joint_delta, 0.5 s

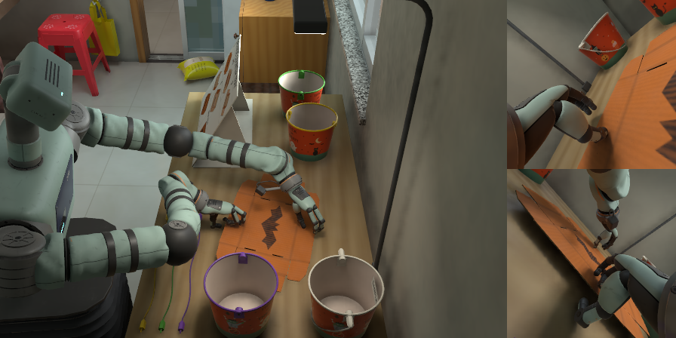R joints 92 4 -90 83 69 -117 153, 494 124 10, 26 -5 -97, 95 -17 26, 31, tips 13 10 91, 13 69 91, 5 37 63. L joints 69 30 -41 48 108 -49 -36, 710 89 22, 20 -27 -94, -56 76 -34, 35, tips 13 -15 104, 18 -63 105, 4 -63 105. Torso joints 188. Base. Camera 466 -904 1041, 7 78 -63, 100 -9 0

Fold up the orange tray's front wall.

R499516507477479552448500t500500500i500500500m500500500 L495508496517494503512514t503514500i500500501m500500501 B500500500
